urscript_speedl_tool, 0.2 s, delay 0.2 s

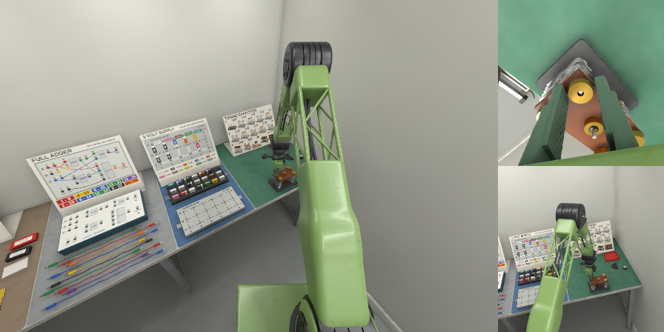R 165 832 805, 0 100 0, -2 0 100, 32. Base. Head -1 44. Camera 919, 0 69 72, 100 0 0

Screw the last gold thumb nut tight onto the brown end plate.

speedl(in_tool([0.000, 0.000, 0.000, 0.00, 0.00, -1.11]), a=5)
rq_move(177)
set_base([0.000, 0.000, 0.00])
set_head([0.00, 0.00])
